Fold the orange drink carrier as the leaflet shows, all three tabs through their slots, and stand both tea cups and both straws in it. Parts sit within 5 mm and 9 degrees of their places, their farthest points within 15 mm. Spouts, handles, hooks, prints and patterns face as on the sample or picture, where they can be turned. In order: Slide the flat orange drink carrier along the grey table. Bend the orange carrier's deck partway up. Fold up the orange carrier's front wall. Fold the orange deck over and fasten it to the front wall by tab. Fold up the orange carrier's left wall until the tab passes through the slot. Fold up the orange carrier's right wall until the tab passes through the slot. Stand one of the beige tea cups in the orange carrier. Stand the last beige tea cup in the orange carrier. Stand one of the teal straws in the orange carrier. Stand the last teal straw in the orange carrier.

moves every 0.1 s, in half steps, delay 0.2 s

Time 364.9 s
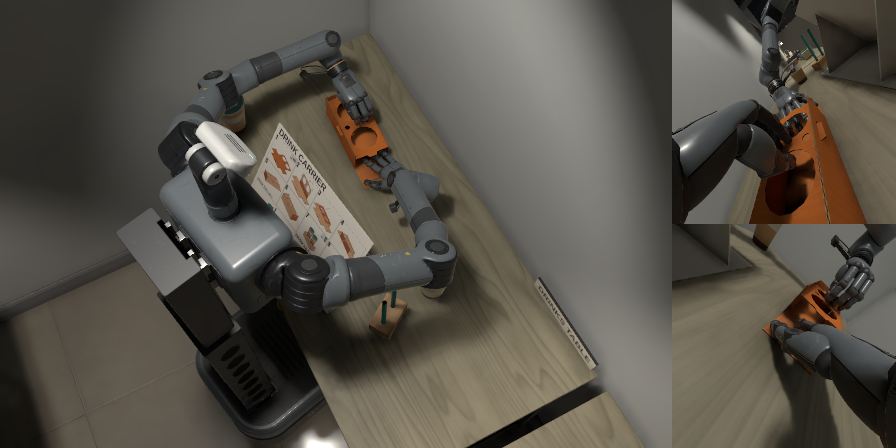C566 R519959482494600507442491581046t568589586i534646593m506656598r478648593e544864386 L499936528523592470446538575015t517469624i525437624m506438623r486437621e410881512

R512484476t505497500m500501498
R517484465m500503496 Lm500499502
R521482457 L500514500
R523480451 Lm500498502
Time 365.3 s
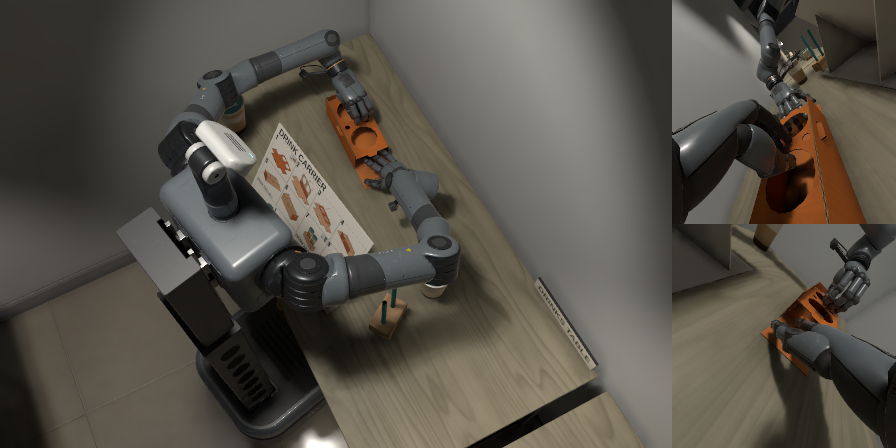C566 R520955479496600506442493581045t569588586i534646593m506653601r478648593e546859384 L499936528523592469446538575016t517469624i525437625m506437624r486437621e410881512

R524480447m500501499e510478451 Lm500497502
R523472451e509470447
R521458457e506464453 Lm500497502
R516456466e504466456
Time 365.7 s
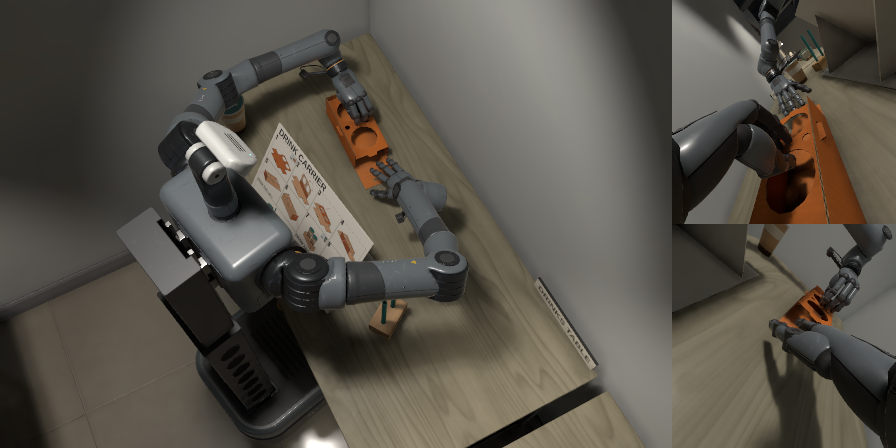C566 R525950469496600506442493581048t571587586i534646593m506656597r478648593e548855373 L499936528523592469446538575016t517469624i525437625m506437625r486437621e410880512

R512464476 Lm500497502
R507480485
hold
Lm500497503
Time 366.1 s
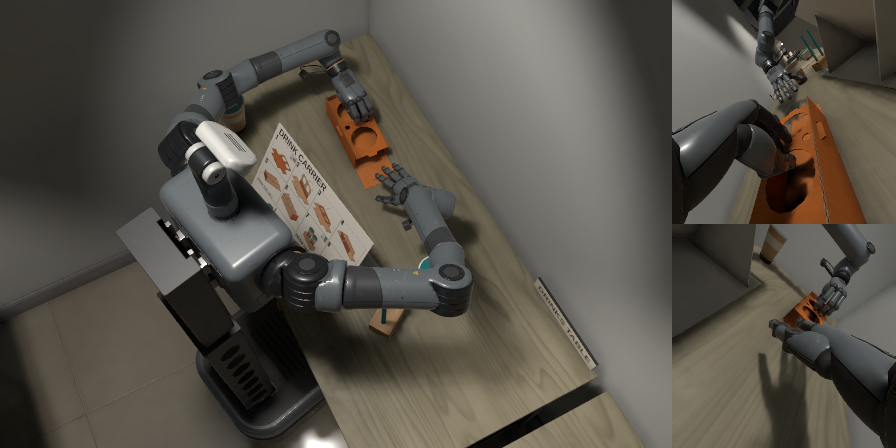C566 R528942461496600506442493581048t571587586i534646593m506657597r478648593e549848363 L499936528523592469446538575016t517469624i525437625m506437624r486437621e410881512

R503502503
hold
Rt501498502i500498502m500499502 Lm500498502
Rt506478515i499490512m500483516r501493509
Rt494445532i498481519m500431527r505455527
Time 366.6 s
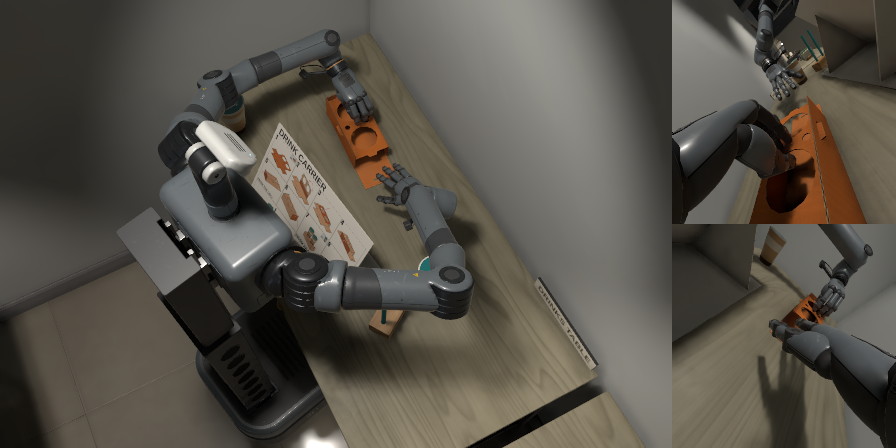C566 R529940460496600506442493581048t571587586i534646593m506657597r478648593e549847362 L499936529523592469446538575016t517469624i525437625m506437625r486437621e410880512

Rt462418535i496466526m500397498r508411513
Rt445423521i497473518m500411461r508405469
Rt457452506i498479511m500456453r504440448
Rt475477497 Lm500499501
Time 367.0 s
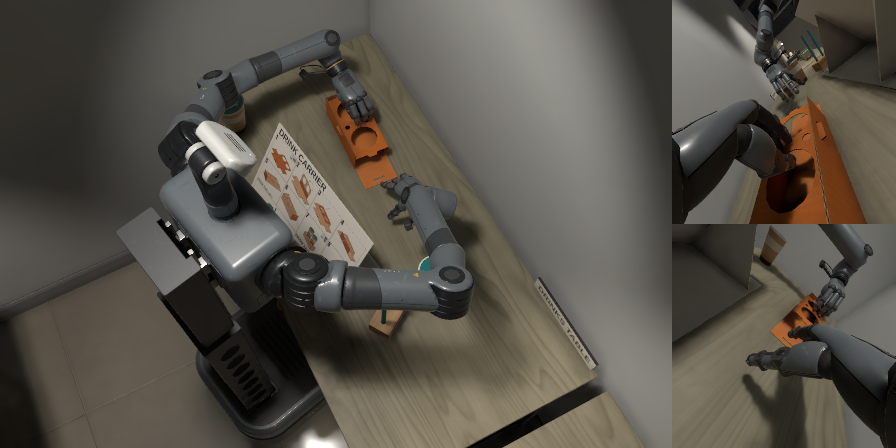C566 R529940460496600506442493581054t555523623i531620617m506567615r485578617e549847362 L499936529523592469446538575016t517469624i525437625m506437625r486437621e410880512

Rt489491497m500499492
Rm500499497r500500496
hold
R503492503500504500500t499509502i499489502m500500499
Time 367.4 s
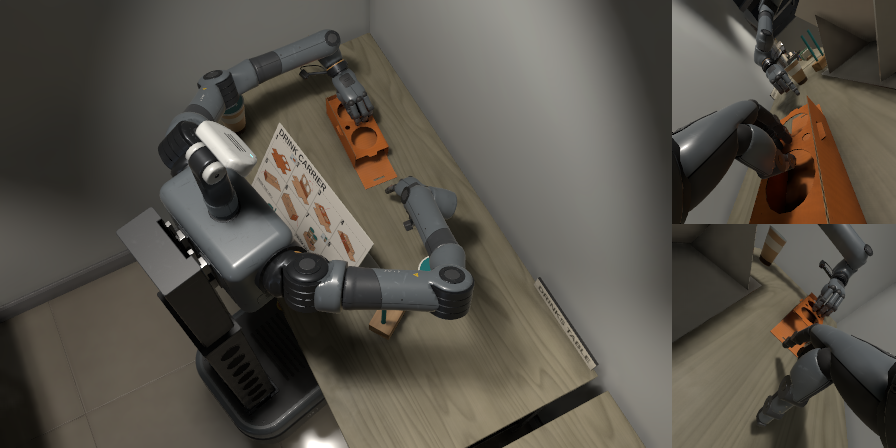C566 R529940460496600506442493581071t519488622i529606623m506544576r487540568e549847362 L499936528523592469446538575016t517469624i525437625m506437624r486437621e410881512

R505474507500510500500t499515502i498484501
R510452513500518500500i499485498
R513432516500526500500i499489492
R513418522500532500500i499489486e494434492
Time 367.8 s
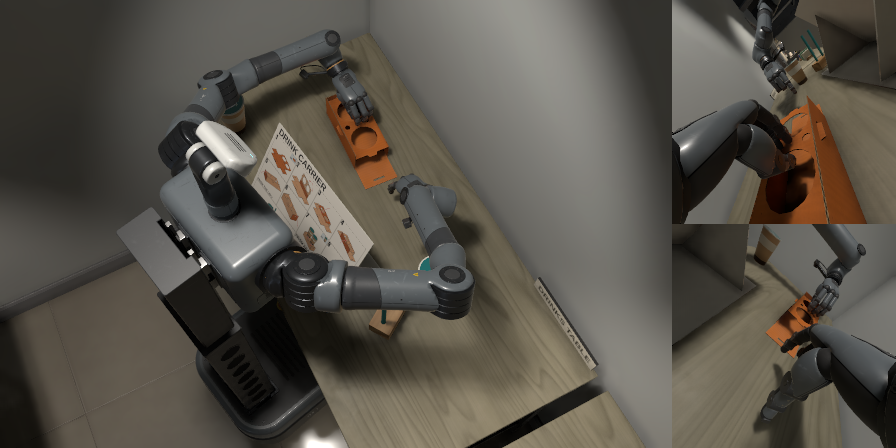C566 R529938460496600506445493583059t517494623i528595625m506544575r487540567e549845361 L499936528523592469447538575016t517469624i525437625m506437624r486437621e410881512

R512412526502534501500t500501496i499489487
R510410532502534501500t500506492i499490492 Lm500499501
R507412538500536500500t500512484i499491497
R502422549503536500500t501511486i500497499
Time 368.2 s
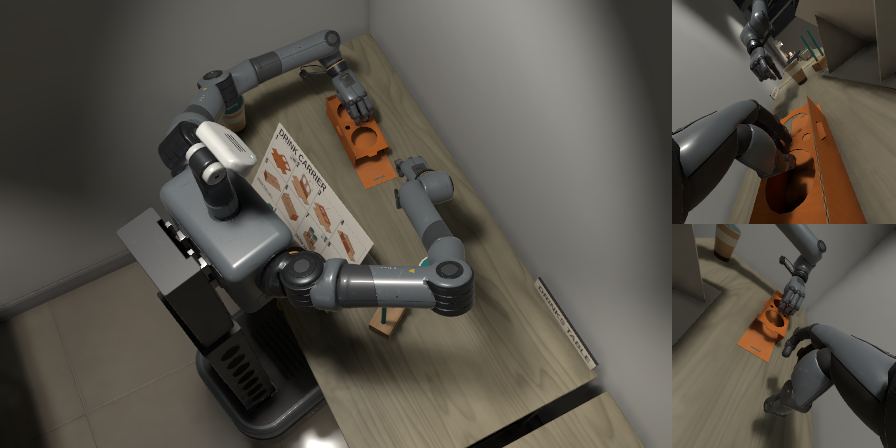C566 R533918465499600507468493595040t517504623i527577610m506544575r487540567e548832359 L499936528523592469447538575016t517469624i525437625m506437624r486437621e410881512

R495436561503536500500t501509491i500497500
R485474566502536501500t500506499i500499500
R477522564502536501500t500503500i499494499m500500499r500500499
R476562550502536501500i500499500m500500499r500499500
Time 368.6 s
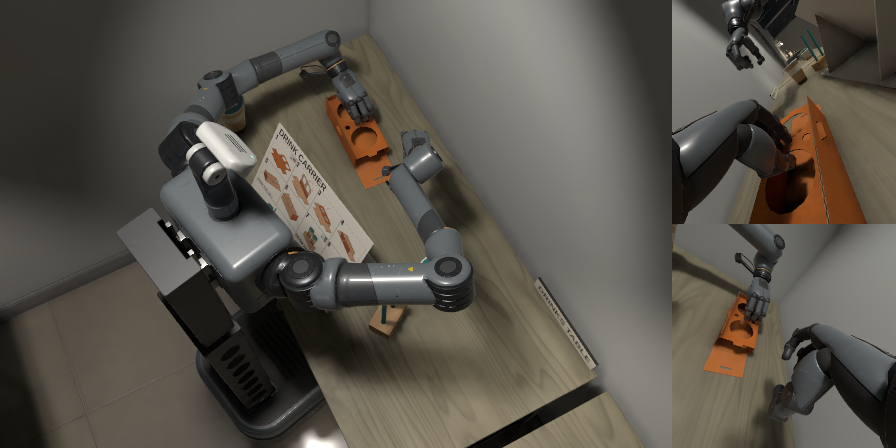C566 R533903474502600508492492599025t518516608i526571609m506544575r487540567e548829361 L499936528523592470446538575015t517469624i525437625m506437624r486437621e410881512

R476586532503536500500t500502499i500499500m500499500r500499500e504584545 Le503502497
R477598515504534501500t500507498i499496499m500500499r500500499e497592534
R480604504502534501500t500502499i500501500m500500501r500501500e492592525
R482600500502534501500t500501500e486586525
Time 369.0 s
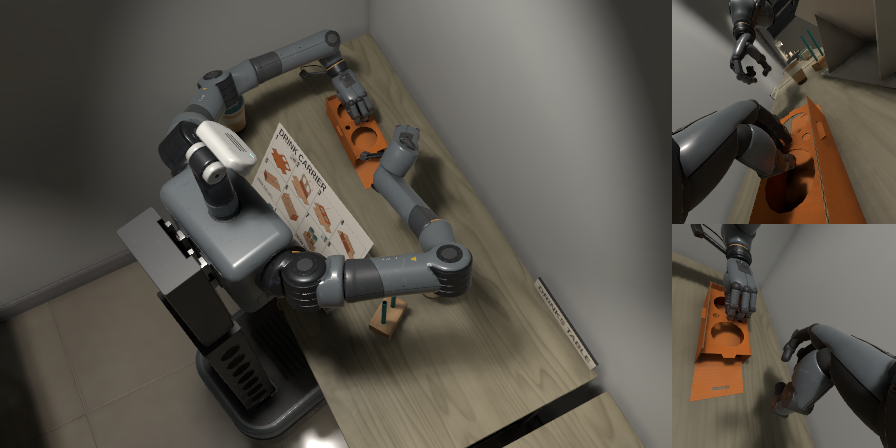C566 R526915486505599509523490597019t518521608i526568609m506543575r487540567e549843372 L499936528523592469446538575016t517469624i525437625m506437624r486437621e410881512

R484590497503530500500m500500501r500500501e483576520 Li500501499e503496503
R490580497501520498500e483562514
R497572500500508500500e485548508
R502562501e488536505
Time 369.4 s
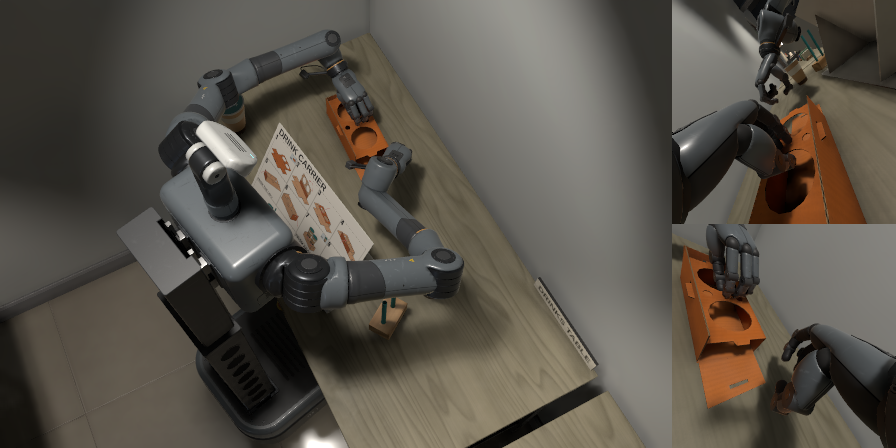C566 R523935485506599510545488589017t517523608i526569609m506544575r487540567e547862378 L499936528523592469447538575015t517469624i525437625m506437624r486437621e410880513

R502548501500500500500e490526502
R500530500e493518502
Re498506499
Lm500500501
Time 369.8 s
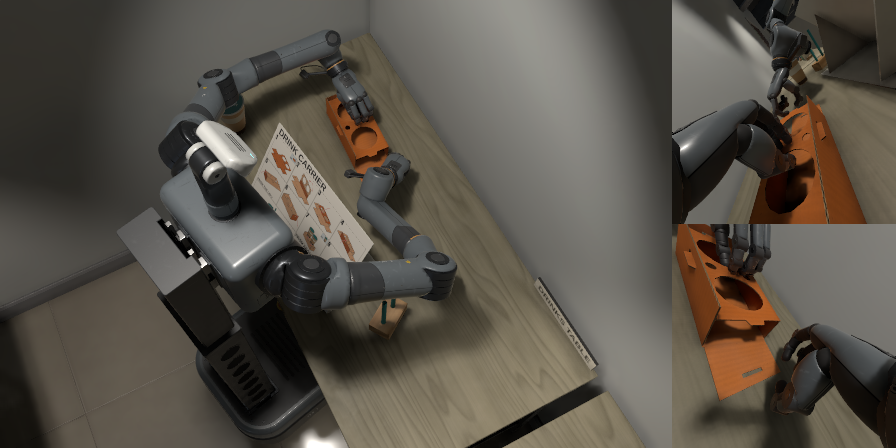C566 R522946486506599510547488588017t517523608i526569609m506544575r487540567e544870380 L499936528523592469447538575015t517469624i525438624m506437624r486437621e410880513

hold
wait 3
R502502504
hold
R503502503
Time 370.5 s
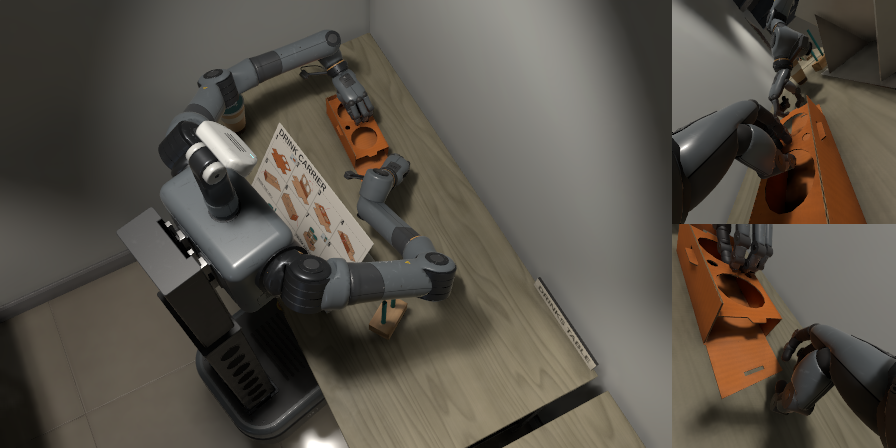C566 R522947485507599510547488588017t517523608i526569609m506544575r487540567e543871380 L499936528523592469447538575015t517469624i525438624m506437623r486437621e410880513

hold
R502502501
Lm500500501
R497508500
R496514499
R496520499 Li500499501
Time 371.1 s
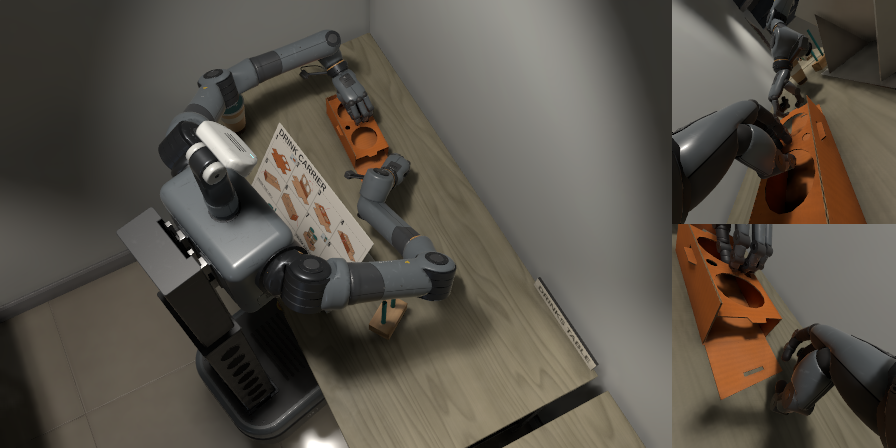C566 R522947486507599510547488588017t517523608i526569609m506544575r487540567e543871380 L499936528523592469447538575015t517469624i525438624m506437623r486437621e410880513

R499524502
R500524503 Li500498501
R500518503 Li500498501
R500510503
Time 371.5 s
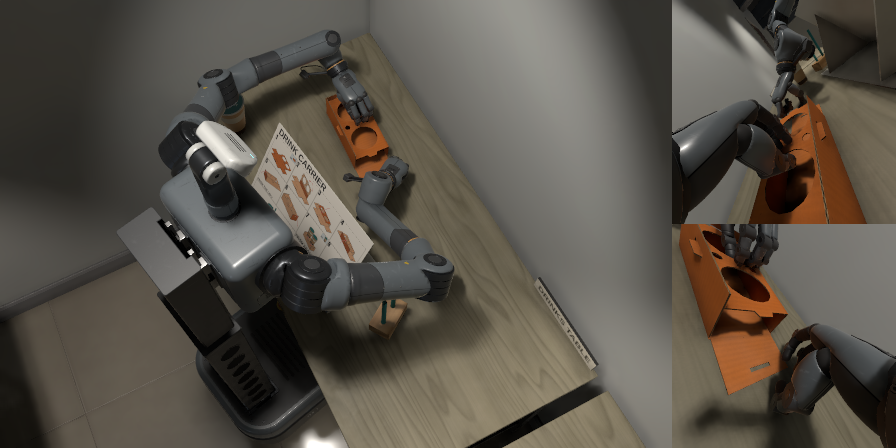C566 R521951485507599510547488588017t517523608i526569609m506544575r487540567e542874380 L499936528523592469446538575015t517469624i525437625m506437624r486437621e410880513

hold
Li500501499
hold
hold
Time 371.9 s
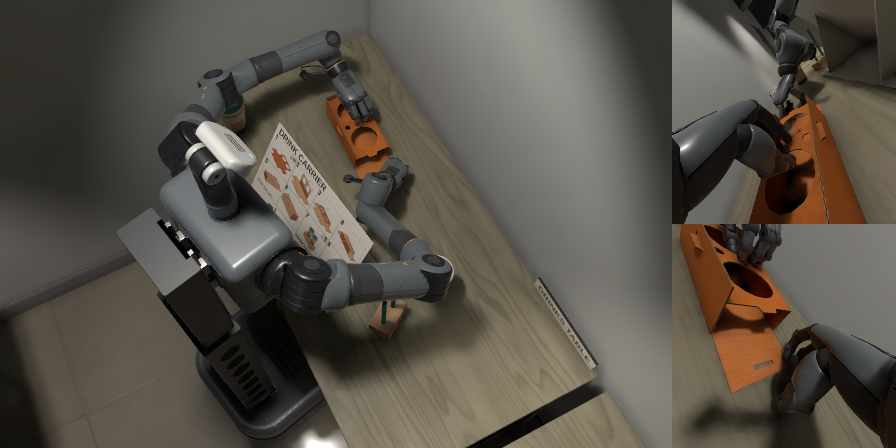C566 R521952486506599510547488588017t517523607i526569609m506544575r487540567e542875380 L499936528523592470446538575016t517469624i525436625m506438623r486437621e410880513

R498508509t501499502 Li500501499
R494508516 Li500501500
R492508522
R492506522
R492504519e496500517 Li500499500
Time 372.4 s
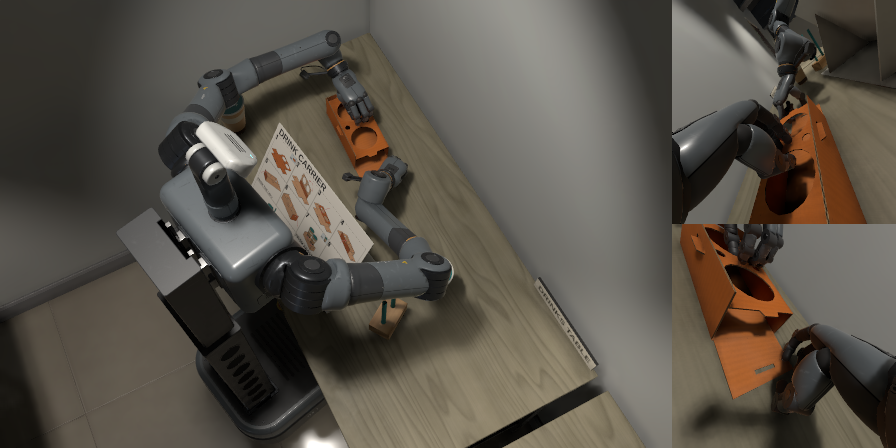C566 R520952487506599510547488588017t517523607i526569609m506544575r487540567e541875382 L499936528523592470446538575015t517469624i525437624m506438623r486437621e410880513

R492502519t502499501
R493494518t504500501 Li500498501
R493486515 Li500499501
R493478515t505502499 Li500501500
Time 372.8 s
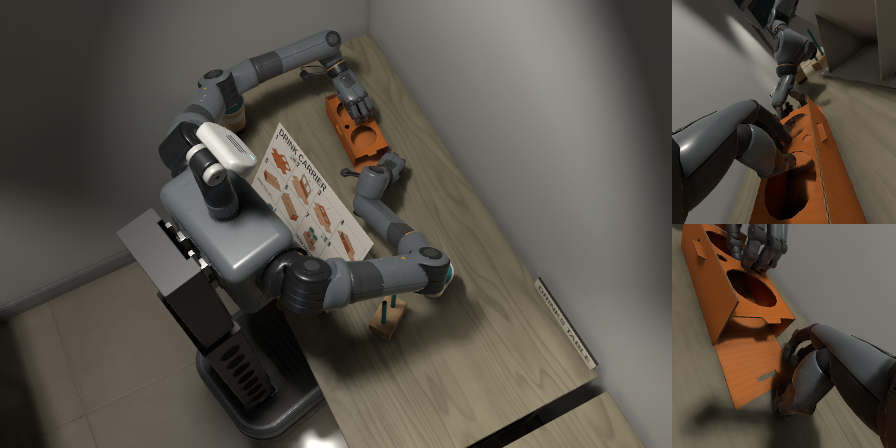C566 R519952490506599510547488588019t515521609i526569609m506544575r487540567e540875385 L499936528523592470446538575014t517469624i525437624m506440622r486437621e410880513

R495476512 L500512497m500497502
R495484509t505504498
Lt500498500
R496498507t505505497 Lt501497500
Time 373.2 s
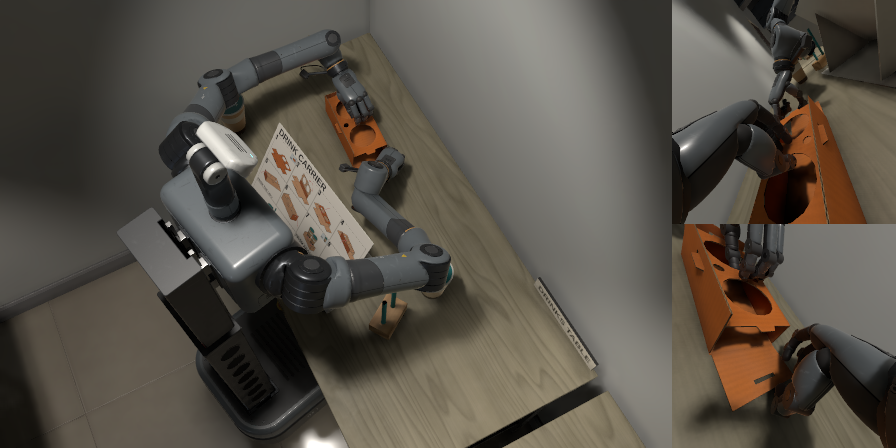C566 R519948491507599510547488588020t516520609i526569609m506544575r487540567e541873386 L499936529523593470446538575014t517470624i525437625m506441621r486437621e410880513

Rt506505497 Lt501496499
Rt506506497 Lt501495499
hold
Rt505506498 Lt500498500
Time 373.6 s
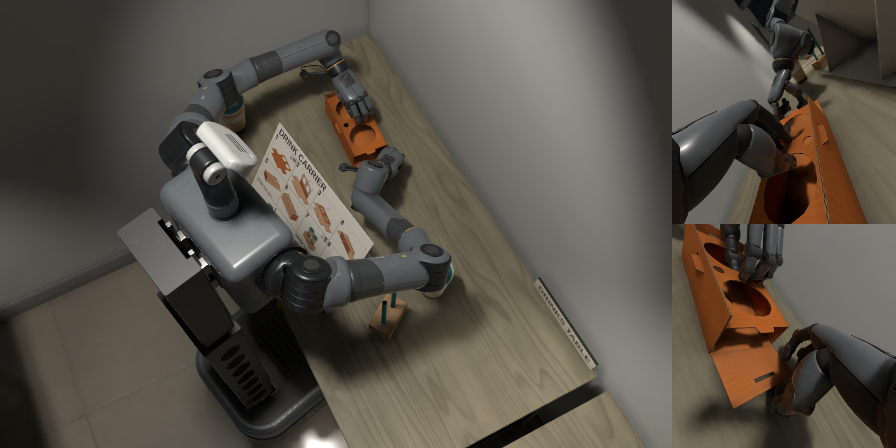C566 R519948491507599510546488588019t516521608i526569609m506544575r487540567e541873386 L499936529523593470446538575014t517470624i525437625m506441621r486437621e410880513

Rt505506498 Lt500498499
R495498512 Lt501497499
R493488518 Lt501495498i500499500
R489478522t505505499 Lt501493498
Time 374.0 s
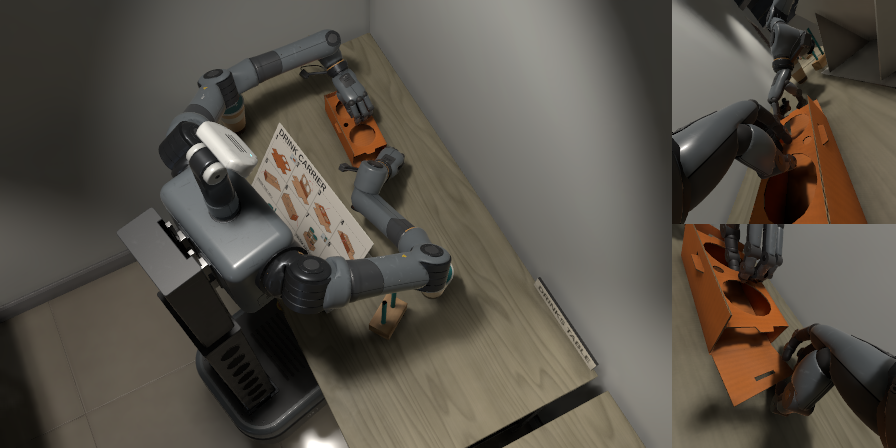C566 R518947491507599510546488588018t517522607i526569609m506544575r487540567e541873386 L499936529523593470446538575014t517471624i525437625m506442621r486437621e410880513

R485472527 Lt502491498
R484474531e495486527
R484478534
R484486534t506504500
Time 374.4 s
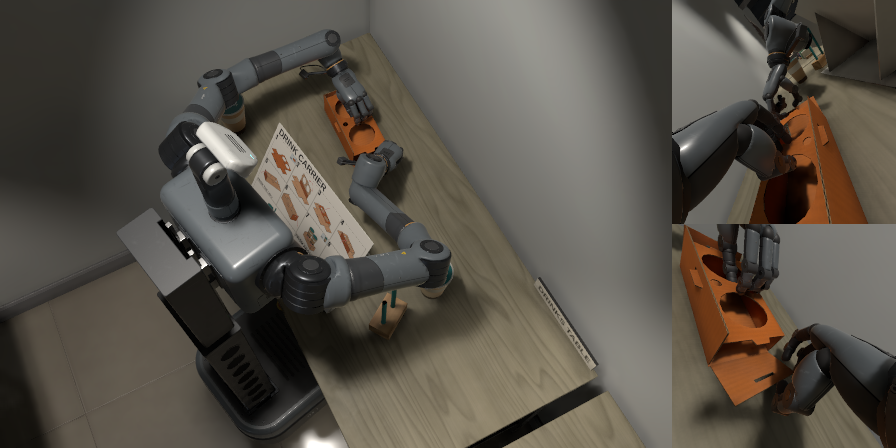C566 R517943494507599510547488588017t517523607i526569609m506544575r487540567e541871388 L499936529523593470446537575015t516472624i525437625m506442621r486437621e410880513

R486492532
R487498531t504502503
R491502526t503500504
R493504520t501497505
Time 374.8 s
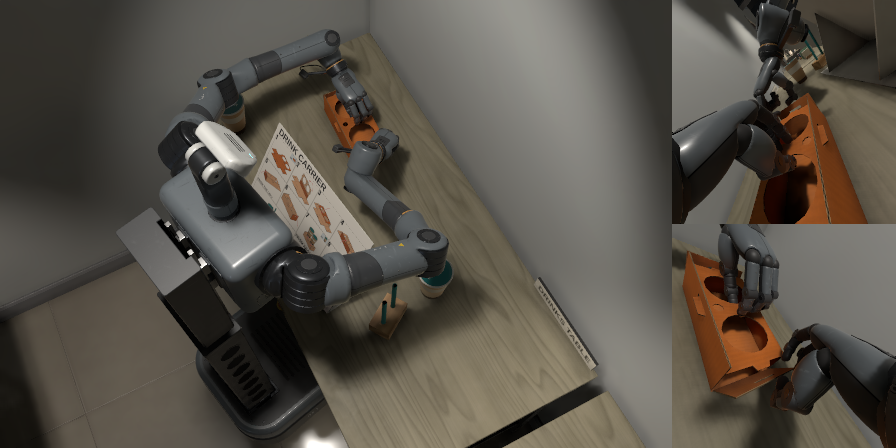C566 R514937500506599510546488588013t520528603i526569609m506544575r487540567e540868393 L499936529523593470446538575015t517471624i525436625m506442621r486437621e410880513

R496508517t499495505
R497508513t498494505
R497510513t497492506
R495512515t497492505
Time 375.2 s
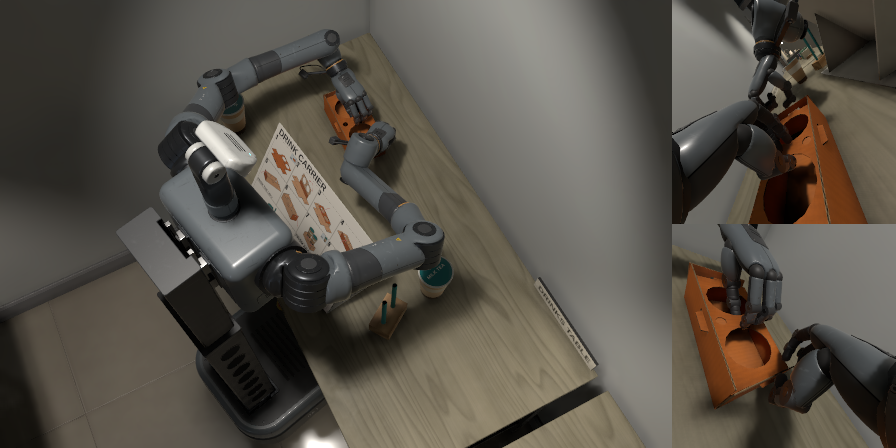C566 R512935505506599510546488588011t522529605i526569609m506544575r487540567e538869397 L499936529523593470446538575015t517471624i525436625m506441621r486437621e410880513

R494514516t497493505
R493516515t498494504
Rt500495504
R498520506t502496504
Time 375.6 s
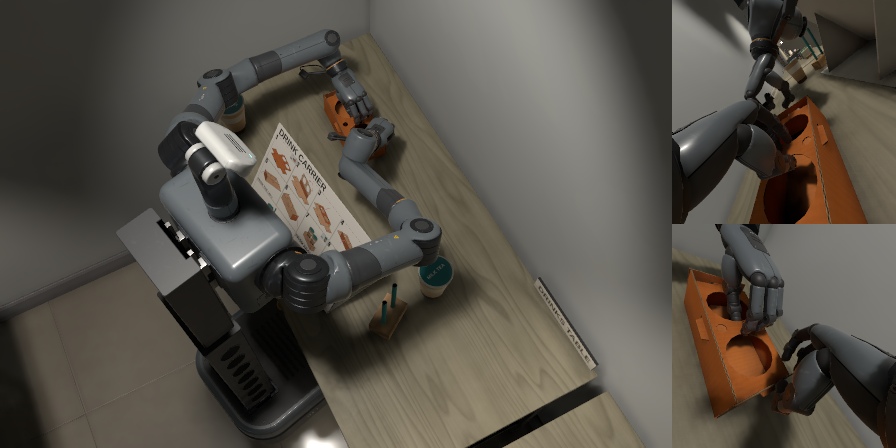C566 R511934507506599510546488588017t516523607i526569609m506544575r487540567e537868400 L499936529523593470446538575015t517471624i525436625m506442621r486437621e410880513

Rt504497503e496502505
Rt505497503
Rt505498503
Rt506498503
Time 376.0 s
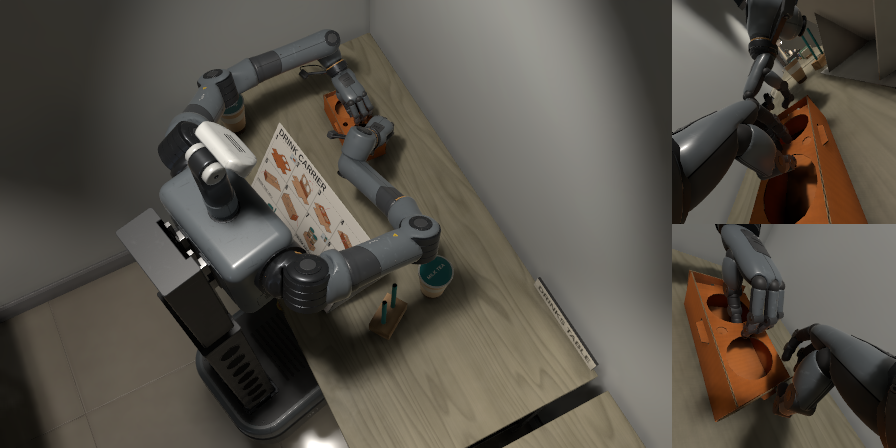C566 R511934508507599510546488588019t514521608i526569609m506544575r487540567e536868401 L499936529523593470446538575015t517471624i525436625m506442621r486437621e410880513

hold
R496520507t506499503
R495518509t506499503
R494518508t506500503
R495516506
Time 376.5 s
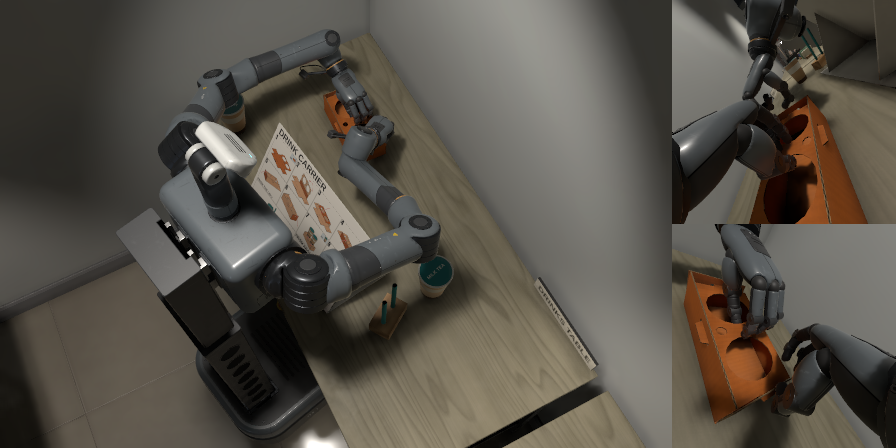C566 R511934508506599510546489588019t516521608i526569609m506544575r487540567e536867401 L499936529523593470446538575015t517471624i525436625m506442621r486437621e410880513

R496512505
R500504500t504500502
R501498498t502499501
R503490500t499500499 Lt501500500i500501500
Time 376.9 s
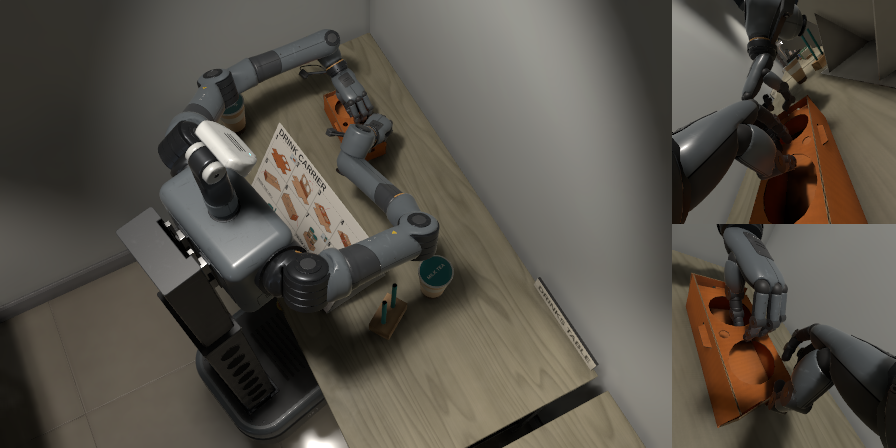C566 R510934509506599509546489588017t520523609i526569609m506544575r487540567e535868402 L499936529523593470446538575015t517471624i525436625m506441621r486437621e410880513

R504480498t496501498 Lt500501501
R504474495t496501498 Li500502500
R505466494 Lt500499501
R504462493t499500499 Lt501497500i500502500
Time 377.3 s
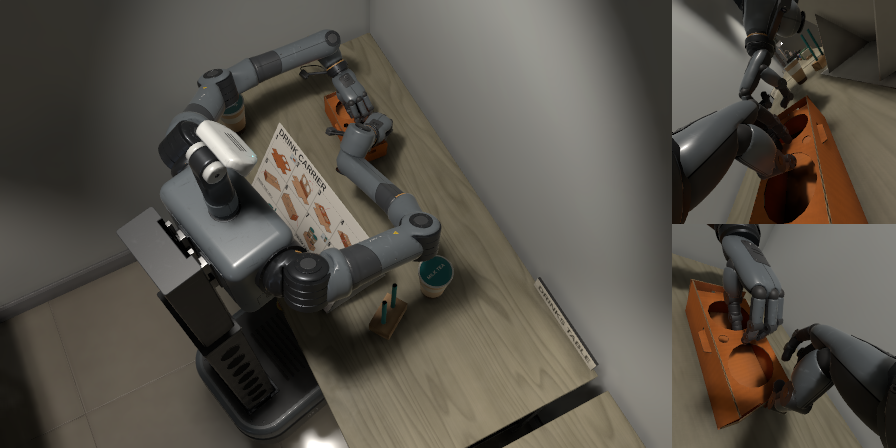C566 R510931509507599510547488588017t519523609i526569609m506544575r487540567e536867402 L499936529523592470446538575016t517471624i525437625m506440621r486437621e410880513

R505468494 Lt501496499i500501499
R504478495e508480497
hold
Lt500499499i500500501
